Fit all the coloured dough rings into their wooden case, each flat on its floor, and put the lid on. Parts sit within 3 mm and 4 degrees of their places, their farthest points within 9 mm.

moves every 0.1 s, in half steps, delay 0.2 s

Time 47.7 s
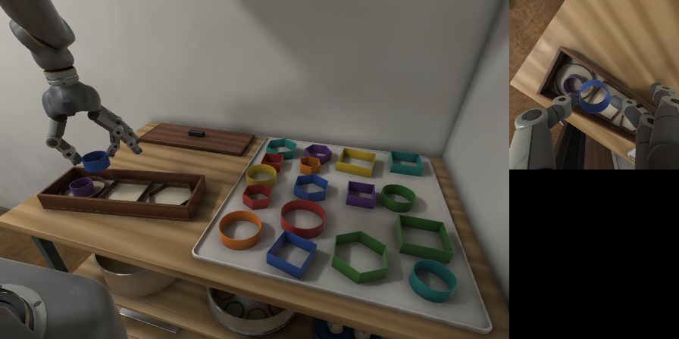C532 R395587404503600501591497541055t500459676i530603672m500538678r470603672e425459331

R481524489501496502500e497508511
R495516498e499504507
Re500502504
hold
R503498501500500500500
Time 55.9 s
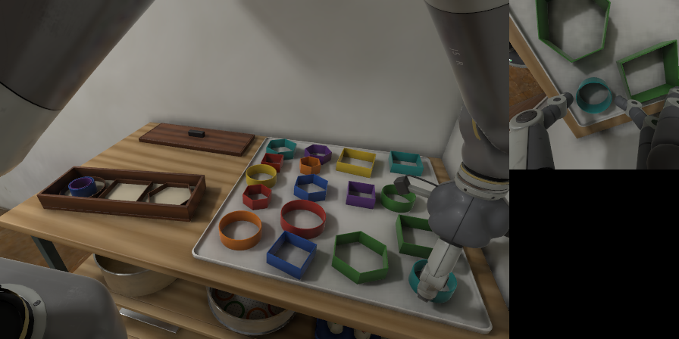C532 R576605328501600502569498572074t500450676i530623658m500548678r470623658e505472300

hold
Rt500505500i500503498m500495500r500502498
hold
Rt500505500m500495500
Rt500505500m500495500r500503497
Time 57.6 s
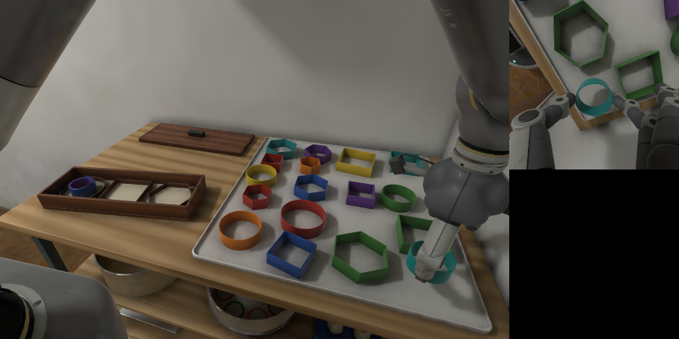C532 R570593330502600502569497572064t500455676i530607670m500543678r470611667e498466299

R400486538m500493499r500496502
R400490538498504501500r500496502
R400492538498506501500
R398492539501506502500
R398494539501506502500
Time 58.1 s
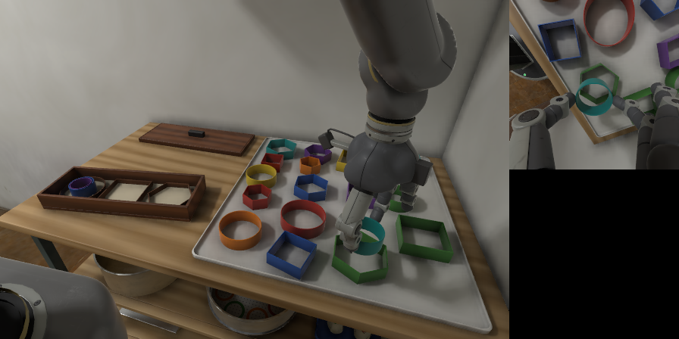C532 R543588340503600502572497570064t500455676i530604672m500543678r470604671e480454300

R400496538
R400496538499504503500
R400496538499506503500
R400496538500506500500
R398498539500504500500
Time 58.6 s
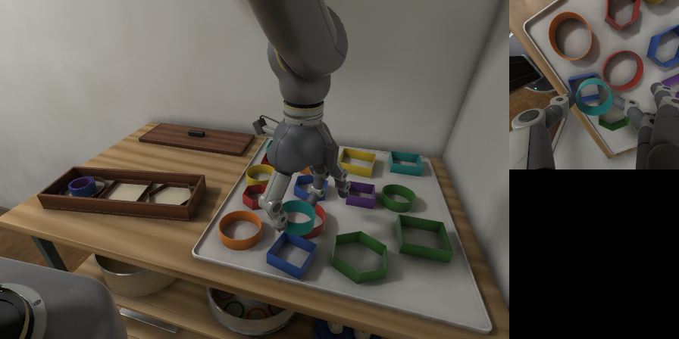C532 R515587351502600502575497566064t500455676i530604672m500543678r470603672e465448301

R398498539501504502500
R401498539501504502500
R400498538501506502500
R398498539
R400500538498504501500
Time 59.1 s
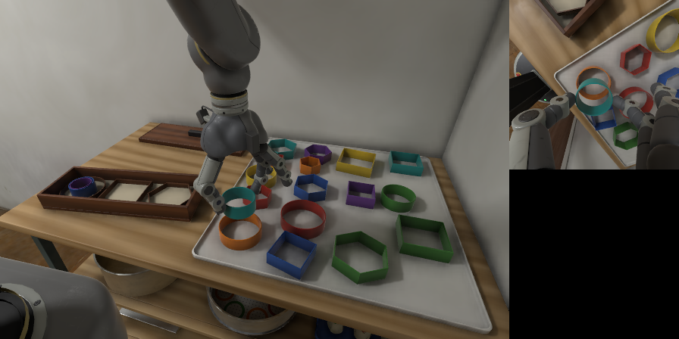C532 R488586362503600502578497562064t500455676i530604672m500543678r470603672e454445301

R400500538498506501500
R400500538501506502500
R400498538501504502500
R400500538501504502500
R398502539501504502500e485508523
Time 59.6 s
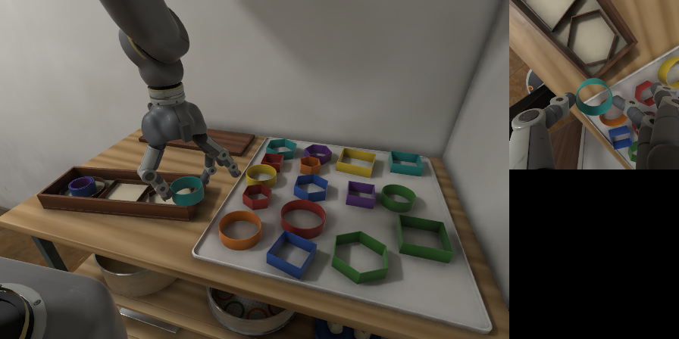C532 R460586372503600501582497558064t500455676i530604672m500543678r470603672e446445304

R398502539501504502500
R400500538501506502500
R400500538500506500500
R400502538500504500500
R400504538501504502500
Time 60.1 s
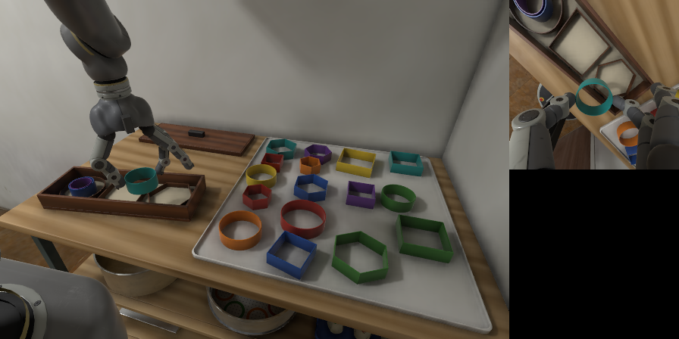C532 R429586384503600501585497553064t500455676i530604672m500543678r470603672e439448314

R398504539501504502500
R398504539501504502500
R400506538501504502500
R406510537
R414516533
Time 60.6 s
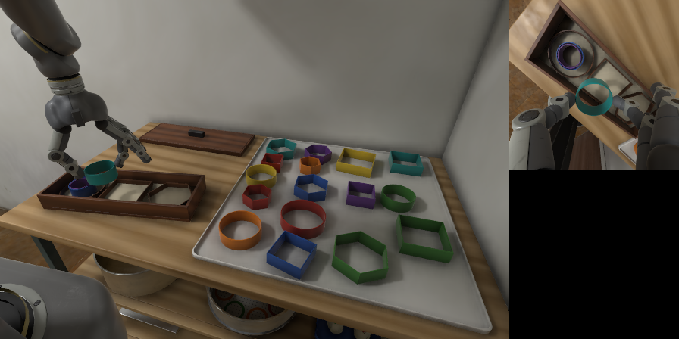C532 R401588394502600501587498549064t500455676i530604672m500543678r470603672e429454325

R434520525
R461520516503500501500
R485514506
R498508501
R500502500
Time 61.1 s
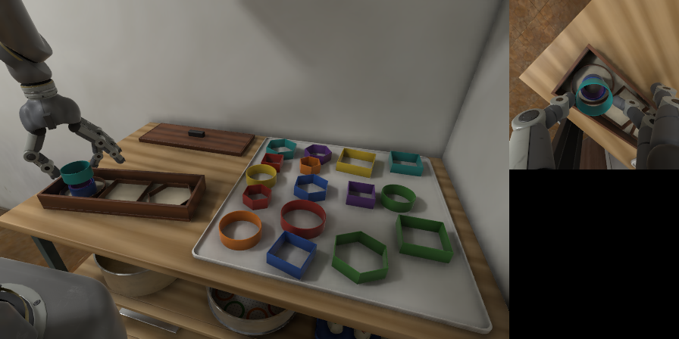C532 R386593400502600501587497549064t500455676i530604672m500543678r470603672e421460333

hold
hold
R502504499
R502512499
R502516499
R500516500
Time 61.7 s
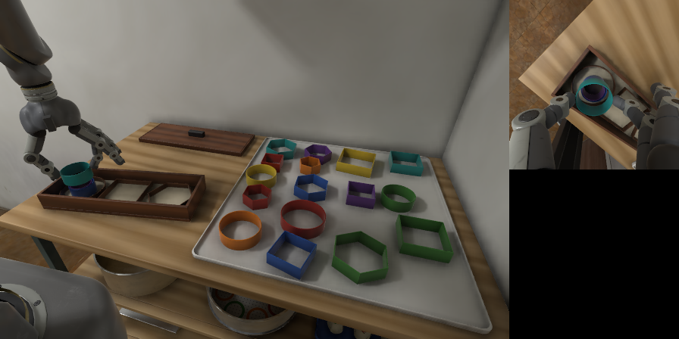C532 R386593400502600502587498549064t500455676i530604672m500543678r470603672e421460333

R500518500
R500520500
R500524500
R500526500
R500524500
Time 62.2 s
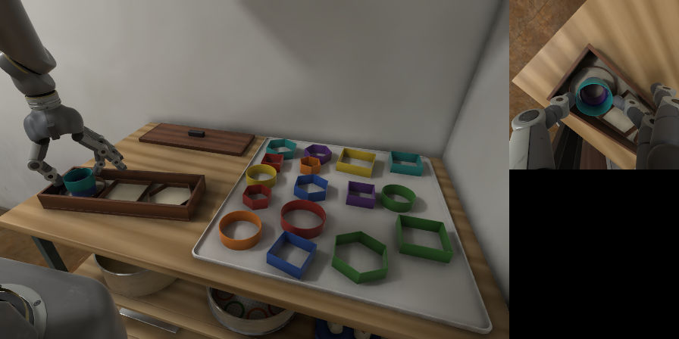C532 R386599400502600502587498549064t500455676i530604672m500543678r470603672e420463336

R500520500e504510512
hold
R502502499
hold
hold
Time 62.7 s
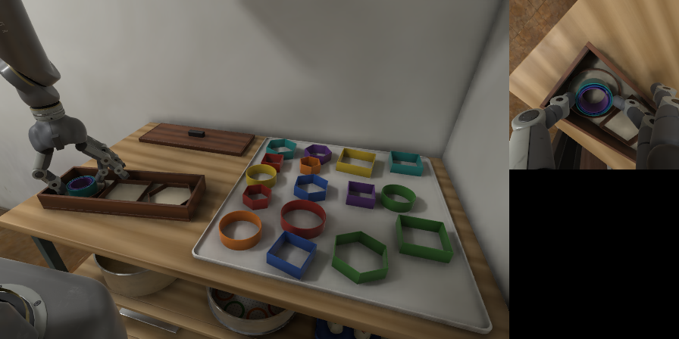C532 R386604400502600502587498549064t500455676i530604672m500543678r470603672e420465338

Rt500504500m500495500
Rt500501500m500498500
Rt500499500m500501500
Rt500497500m500502500
Rt500496500m500503500
Rm500503500
Rt500497500
Rt500497500
R500498500t500496500
R500488500
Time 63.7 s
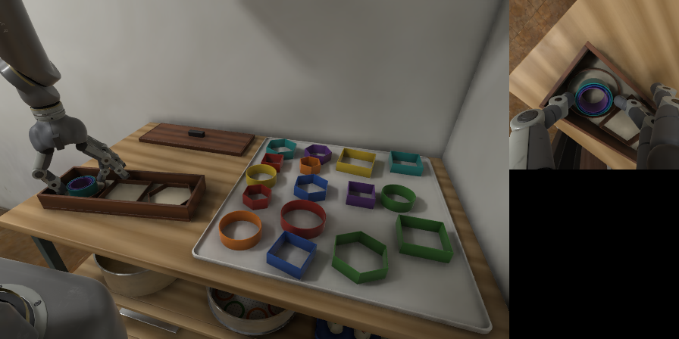C532 R386604400502600502587497549071t500453676i530604672m500547678r470603672e420465338

R502474499t500494500i500504498m500503500r500504498
R514456497t500493500i500512492m500507500r500512492
R532444497t500495500i500515490r500515490
R563452497i500515489r500515489
R589468495i500511492r500511492
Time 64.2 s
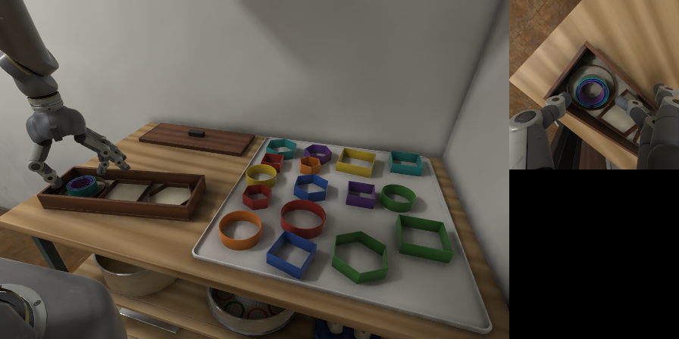C532 R388597400502600502587497549081t500446676i530610668m500551678r470610668e422462335

R602480493i500507495r500507494
R605486494
R605492494i500501499r500501499
R606494493
R606496493i500502498r500503497
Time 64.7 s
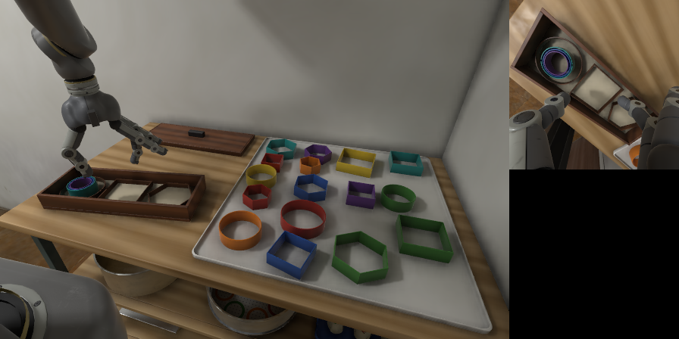C532 R413589398502600502587498549085t500445676i530623659m500553678r470621661e433455327

R606496493r500504496
R604498492499498498500i500503497
R605496494r500503497
R606496493e544500493
R606498493
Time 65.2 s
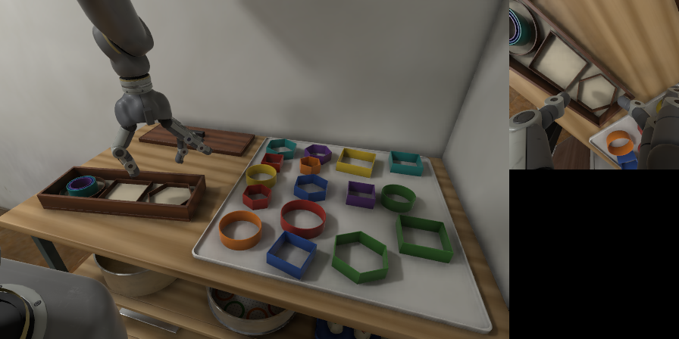C532 R442588396502600502586498550085t500445676i530622659m500553678r470621661e443453322

R606500493r500503497
R605500494500500500500
R605500494r500503497
R606500493r500503497
R605500494r500503497
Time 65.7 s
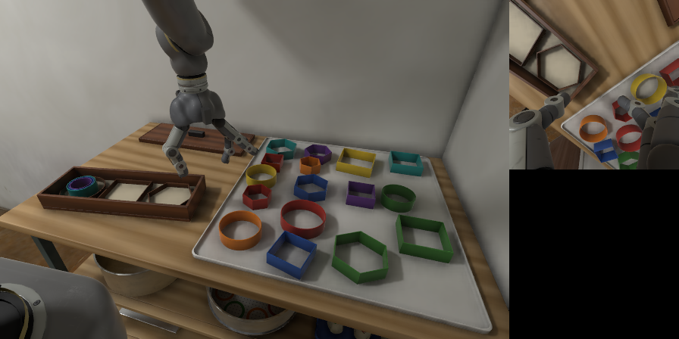C532 R472588394502600502586498550085t500445676i530622659m500553678r470619662e454453321

R605502494r500503497
R604502492
R606500493r500505496
R605502494499498498500
R605502494
